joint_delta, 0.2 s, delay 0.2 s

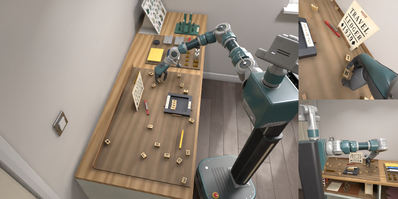R joints 60 93 -87 88 118 -31 -39, 441 -518 898, -1 0 -100, 97 26 -1, 22, tips 15 21 125, 15 72 126, 6 43 74, -10 40 66, -22 39 60. Torso joints 737. Base. Camera 669 630 2030, -8 -65 -75, -99 15 -2

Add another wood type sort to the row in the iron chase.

R497499497499504505495490t500507500i500492500m500500500r500500499l501500499 B500500500
